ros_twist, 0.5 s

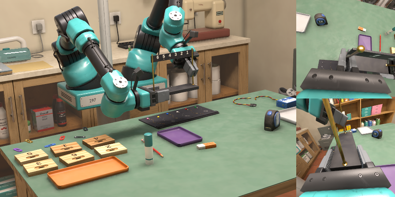R 714 -110 931, -2 100 1, 100 2 1, 60. L 713 30 992, 79 2 -61, 2 -100 0, 5. Camera 2222 -937 1401, -86 44 -27, 47 88 -5

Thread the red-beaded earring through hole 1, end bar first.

right_twist: {linear: {x: 0.000, y: 0.000, z: 0.000}, angular: {x: 0.00, y: 0.00, z: 0.00}}
right_gripper: {position: 0.050}
left_twist: {linear: {x: 0.000, y: 0.000, z: -0.001}, angular: {x: 0.02, y: 0.00, z: 0.00}}
left_gripper: {position: 0.030}
